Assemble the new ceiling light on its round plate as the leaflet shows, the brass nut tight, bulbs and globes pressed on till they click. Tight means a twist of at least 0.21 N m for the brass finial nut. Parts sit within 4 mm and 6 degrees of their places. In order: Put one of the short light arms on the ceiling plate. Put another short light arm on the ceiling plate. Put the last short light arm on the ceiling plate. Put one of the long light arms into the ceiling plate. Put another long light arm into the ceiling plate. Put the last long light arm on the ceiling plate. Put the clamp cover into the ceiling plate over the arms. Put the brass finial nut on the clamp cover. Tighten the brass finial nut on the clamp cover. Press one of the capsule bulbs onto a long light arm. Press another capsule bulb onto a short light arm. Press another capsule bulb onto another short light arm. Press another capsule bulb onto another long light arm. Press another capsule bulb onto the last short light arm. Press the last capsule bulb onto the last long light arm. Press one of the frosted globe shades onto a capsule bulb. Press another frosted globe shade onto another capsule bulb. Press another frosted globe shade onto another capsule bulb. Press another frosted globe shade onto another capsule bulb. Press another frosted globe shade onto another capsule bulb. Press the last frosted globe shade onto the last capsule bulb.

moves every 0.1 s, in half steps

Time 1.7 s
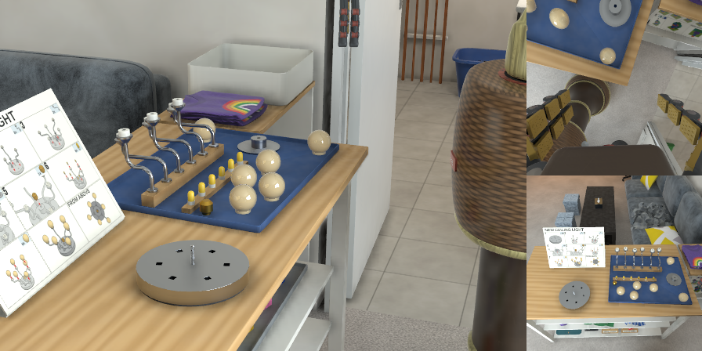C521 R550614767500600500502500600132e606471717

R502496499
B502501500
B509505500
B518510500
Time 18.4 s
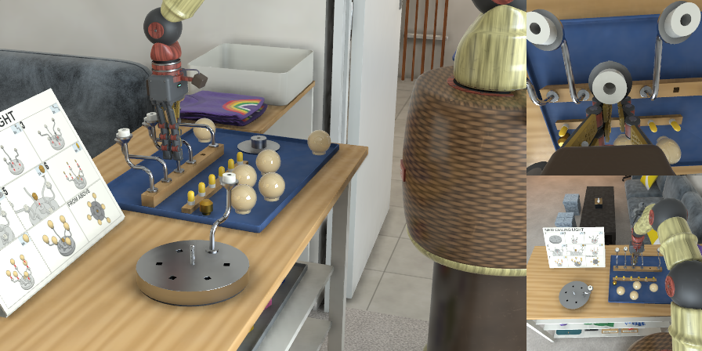C521 R452665712506600498537499593009e521522693

R502474499
R501452498
R499426498500498500500
R497408491500496500500
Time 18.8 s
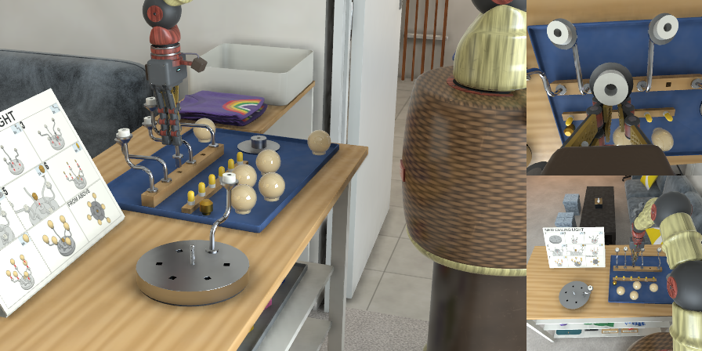C521 R451653712505600499536499593008e524515692

R497400468500496500500
R497402441500494500500
R500416412500492500500
R502434392500492500500
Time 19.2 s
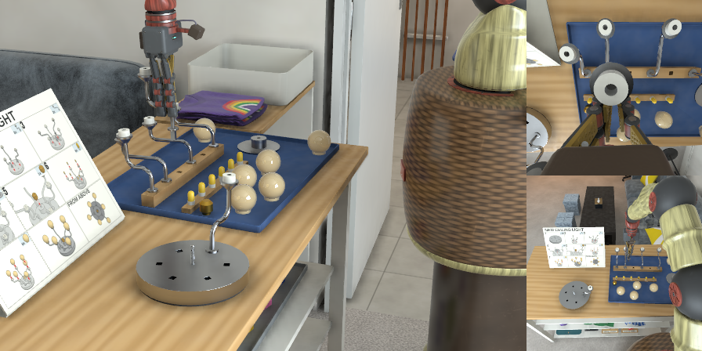C521 R451634697505600499531499595008e530502684

R503454380499492502500
R503466375499490502500
R507476375499490502500
R507482375499490502500
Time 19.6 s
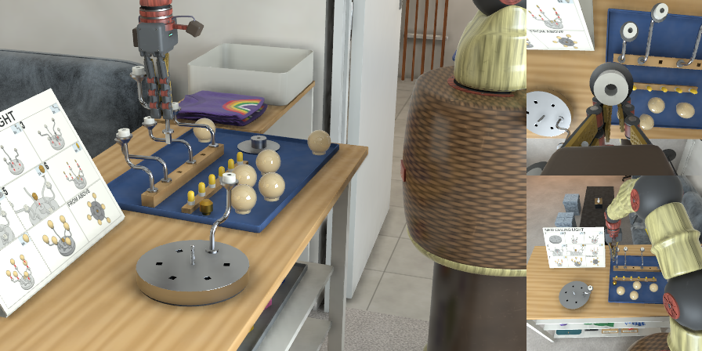C521 R452628670503600500525499597008e534495670

R508486373498490501500
R507488375498488501500
R507488375498488501500
R506488376499490502500
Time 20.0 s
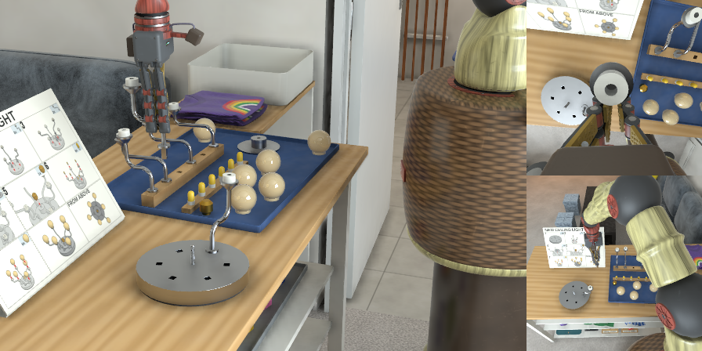C521 R453626642502600500516499599008e535494656

R506494376499490504500
R506502376497488503500
R506514376498490501500
R505526382498492501500
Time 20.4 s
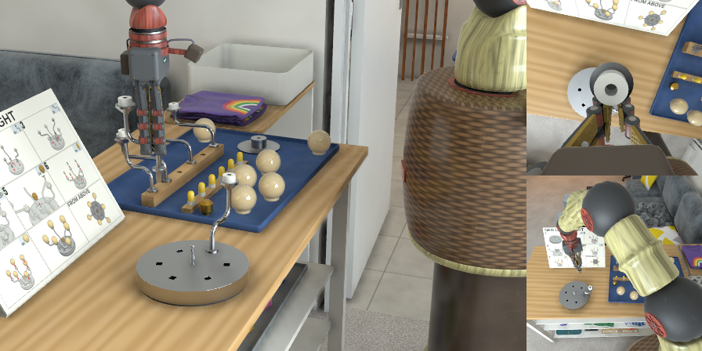C521 R454628614501600501508499600008e536497642

R504550399498492501500
R506572420497492503500
R506592454497492503500
R503600482
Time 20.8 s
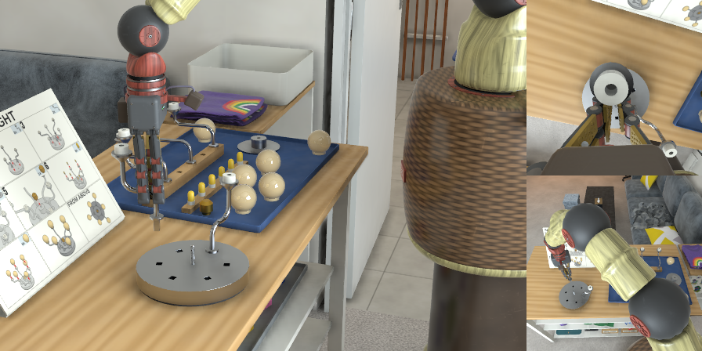C521 R455646598500600500503500600008e531508631

R502584499498498501500
R503560505499498502500
R503528505
hold
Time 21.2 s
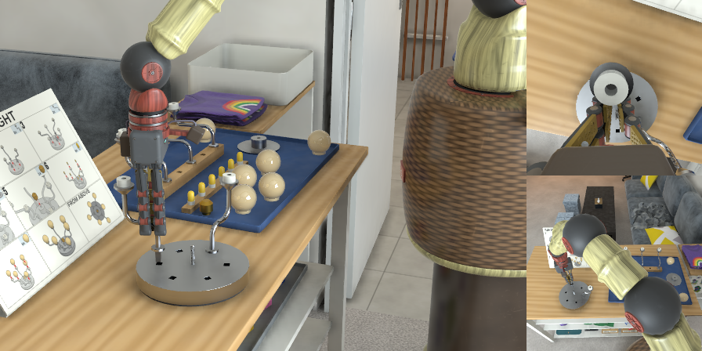C521 R455658598500600500502500600008e527517629

R501494502
hold
hold
hold
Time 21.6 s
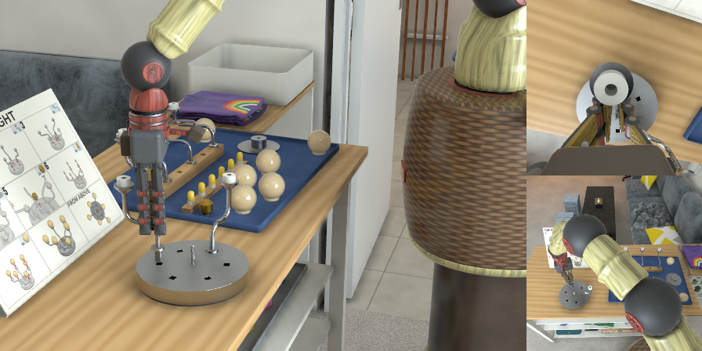C521 R455657598500600500502500600008e527517629

R501494504
R502494507
hold
hold
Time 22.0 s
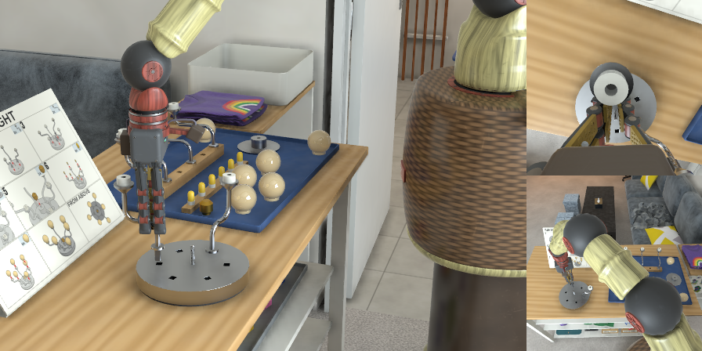C521 R454657599500600500502500600008e527517630

hold
R501500502
R503504503
R503508503
R503508503499498502500
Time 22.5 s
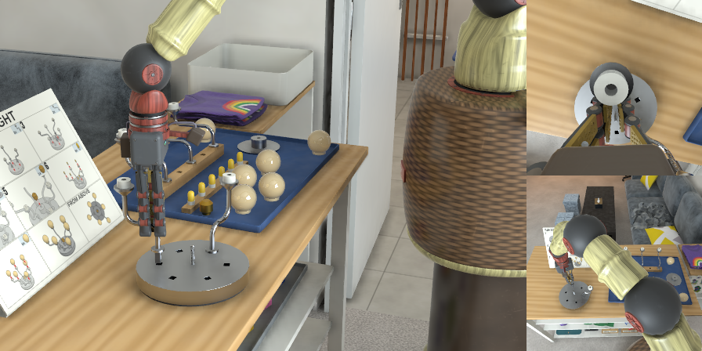C521 R454659599500600500502500600008e527518629

R503510503
R504512501
R501518502
R501520502
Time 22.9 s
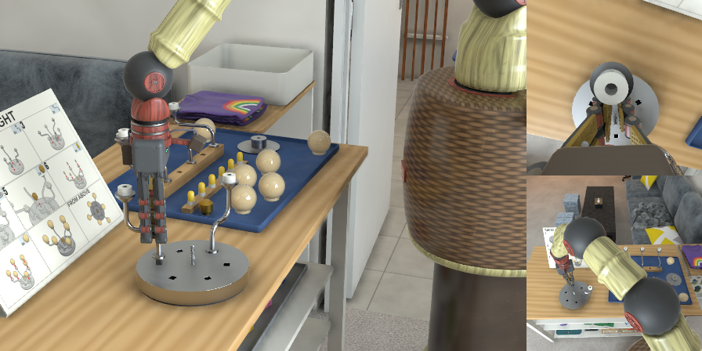C521 R455662599499600500501500600008e526520629

R501514502
R502508501
hold
hold
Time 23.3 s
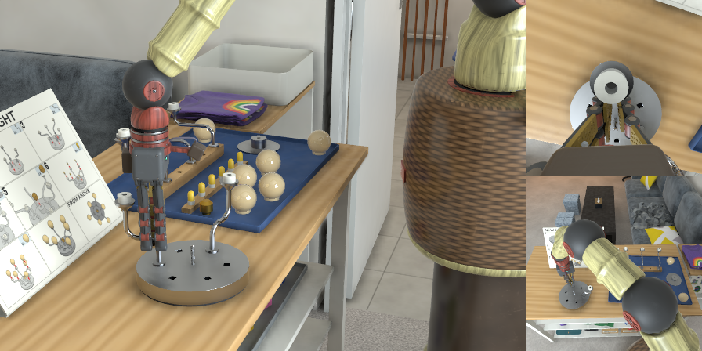C521 R455665599499600500501500600008e525522629

hold
hold
R501498502500500500518
R501496502
hold
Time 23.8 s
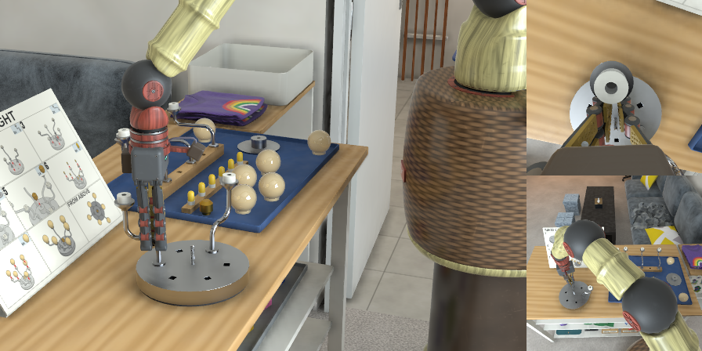C521 R455665599500600500501500600008e525523629

R503492503
R503472503
R503446503
R502414501500502500500
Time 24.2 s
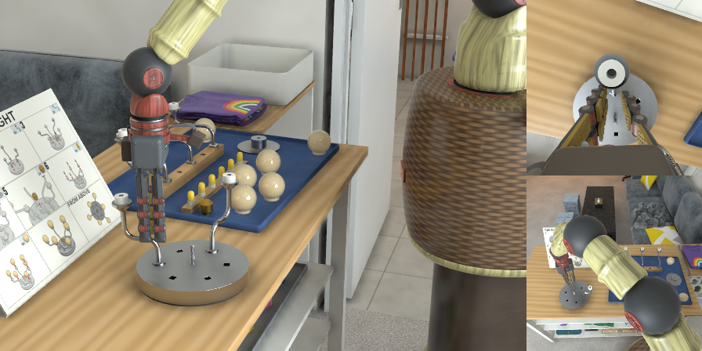C521 R455658599499600500501500600026e527518629

R503394503500506500500
R501384509501508498500
R498386520499508498500
R494408548499510498500
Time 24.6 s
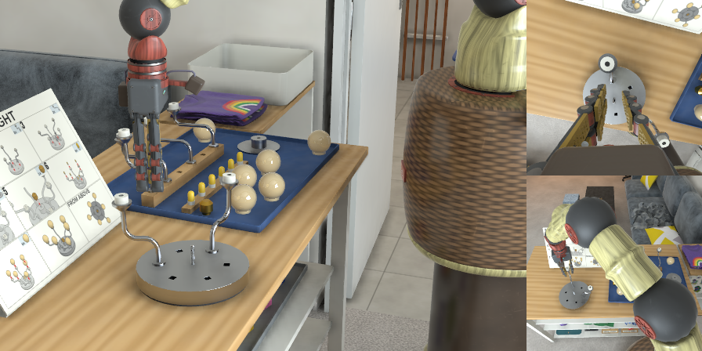C521 R454634602500600499507501600026e533504633

R491432579501510496500
R487462603501512496500
R484484614499512496500
R485504619501512496500
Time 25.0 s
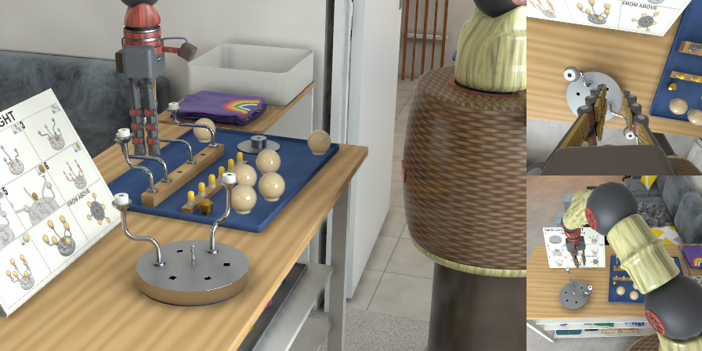C521 R451628624502600499516501599026e534498645

R485512619501514498500
R487520617501514498500
R487524617501512498500
R488526615501512498500
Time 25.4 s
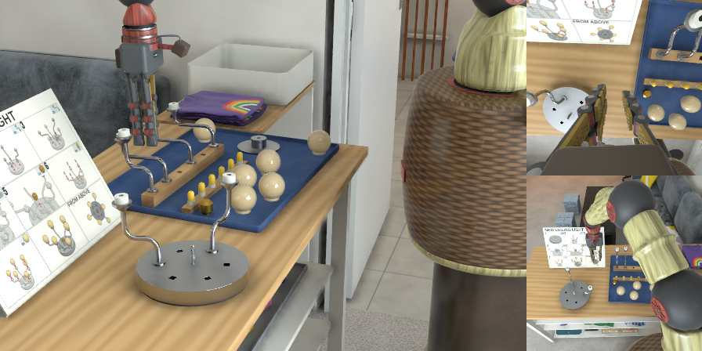C521 R447633650504600498525501597026e530501657

R486528615501512498500
R486528615500510500500
R486532613502510501500
R488542601502508501500
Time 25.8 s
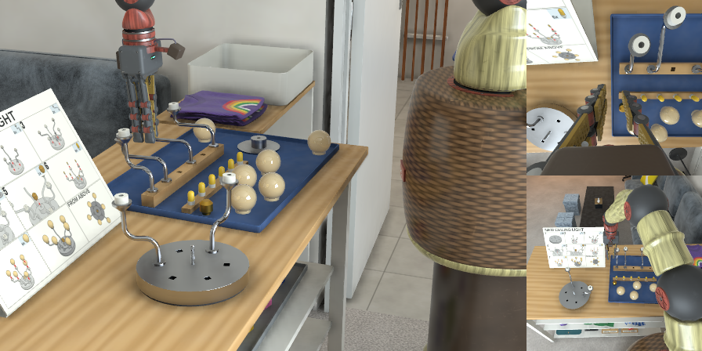C521 R443641674505600498533501594026e525507670

R492554579501508498500
R497554545
R499546516
R502526501
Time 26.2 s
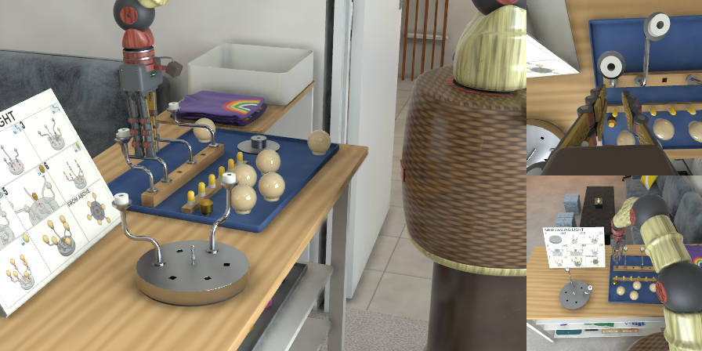C521 R442652683507600497536500593026e520516677

hold
hold
Re488504498
hold
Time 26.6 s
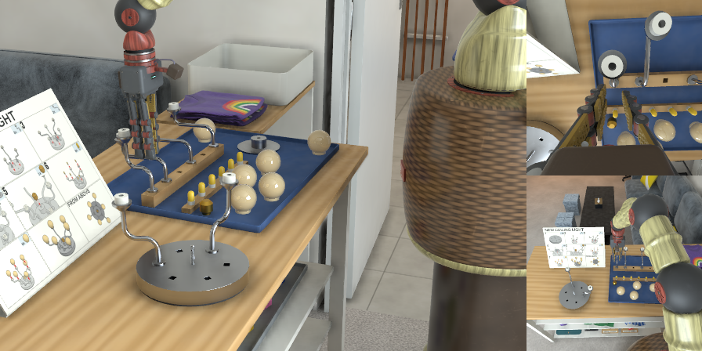C521 R442652683506600498536500593026e520516677

hold
R497520503
R492542506500502500500
R496554505
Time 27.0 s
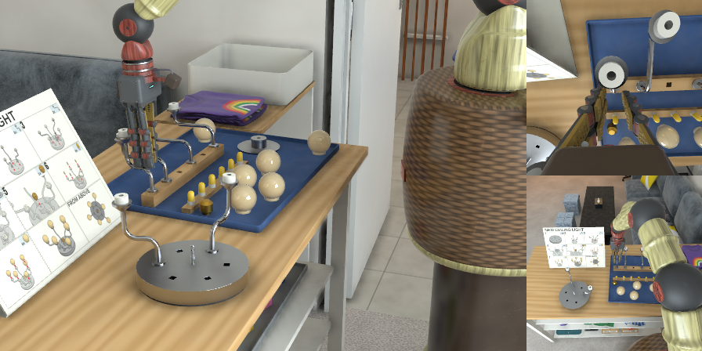C521 R441659684506600498536500593026e518521677

R499546502
R504526499501500502500
hold
hold
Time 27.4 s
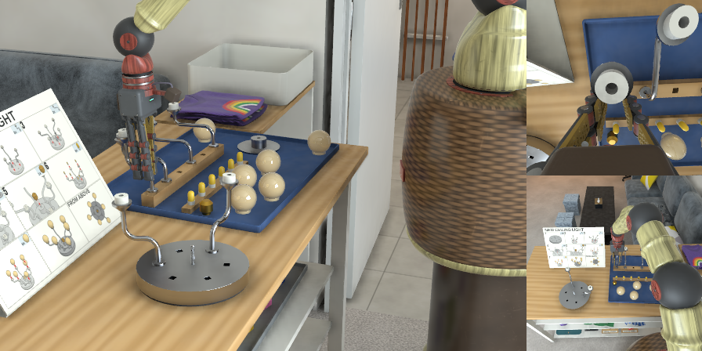C521 R441664683505600498536500593026e516525677

R504496501
hold
hold
R502498501
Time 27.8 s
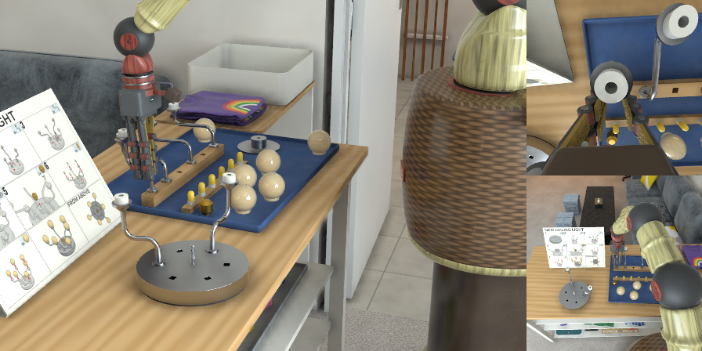C521 R441664683505600498536500593026e516525677

hold
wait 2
R502498499500500500474
R502500499
hold
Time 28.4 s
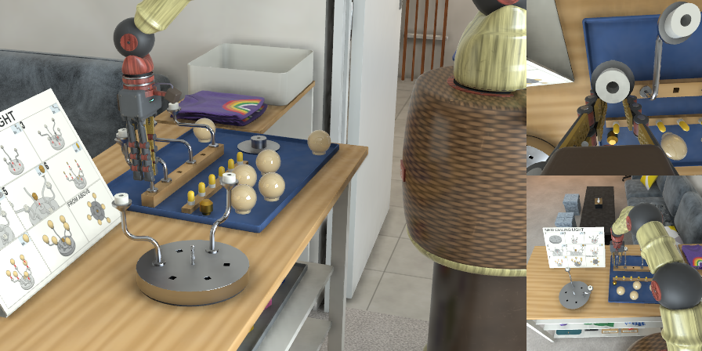C521 R441665683506600498536500593026e516525677

hold
R504496501
hold
hold
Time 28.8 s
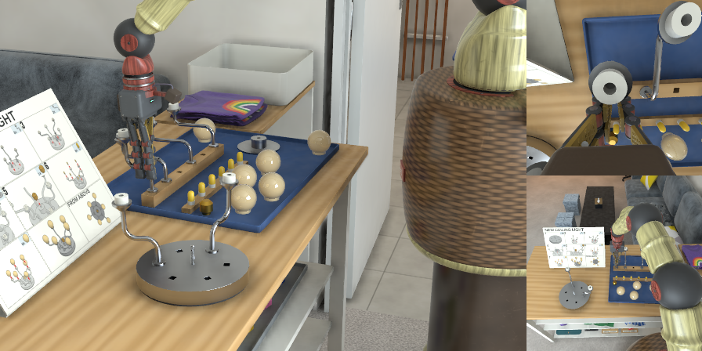C521 R441665683505600498536500593009e516525677

R502492501
R502476501
R502454501
R501434498499494502500
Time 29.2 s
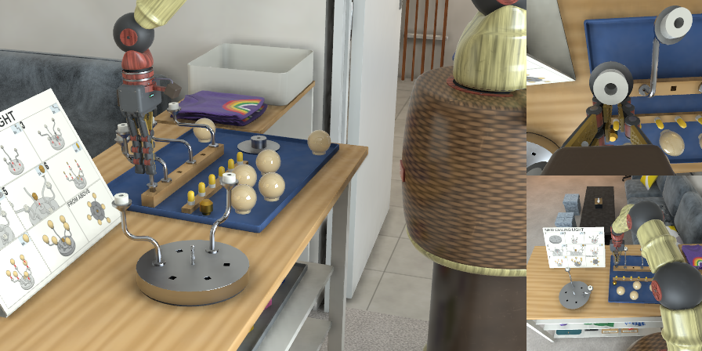C521 R441661683505600498536500593008e517522677

R502420492500486500500
R509410469500474500500
R519408443500460500500
R531420418500450500500
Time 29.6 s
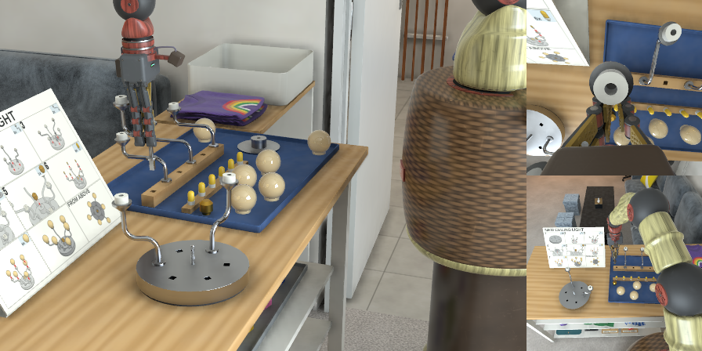C521 R442643677504600499518500598008e524509672

R538440403500444500500
R542458396500438500500
R545468395498434499500
R545476393498430501500
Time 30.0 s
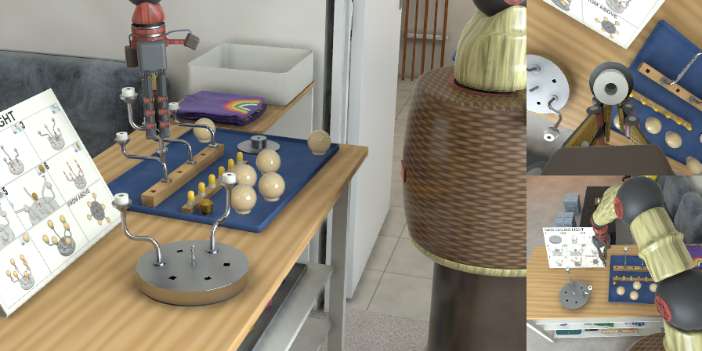C521 R451633654504600502472499596008e532498660

R545478393498426501500
R547480393498424501500
R547482393498424501500
R545484393496424501500
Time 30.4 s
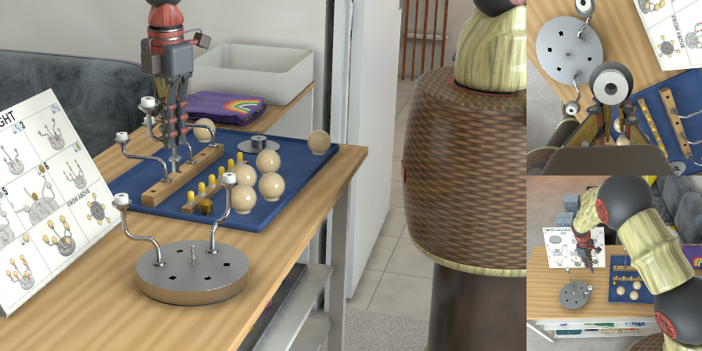C521 R461629630501600503424499565008e539492648

R544486392496426499500
R545490393496426499500
R545498393496428501500
R547510393496432501500
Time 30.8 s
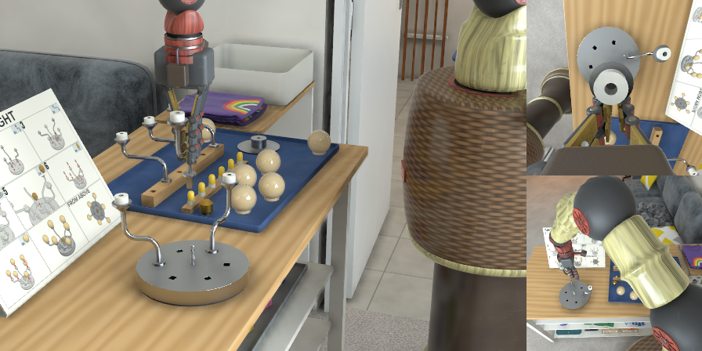C521 R471628606500600501401500515008e545490637

R544524396496436499500
R538548411496440499500
R529572432496446499500
R518592462496454501500
